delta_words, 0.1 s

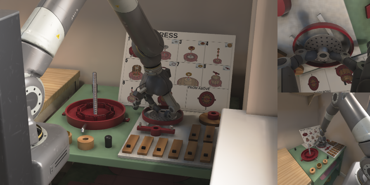R 90 653 1495, 21 96 21, -65 -2 76, 27, tips 0 -28 158, 30 113 166, 0 23 160, -30 113 166. Base. Camera 683, 0 36 93, 100 -1 0

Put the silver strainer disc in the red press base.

R left 4 up 24 cw 1 close 15t500503499i500492505m500494498r500492505 B500500500
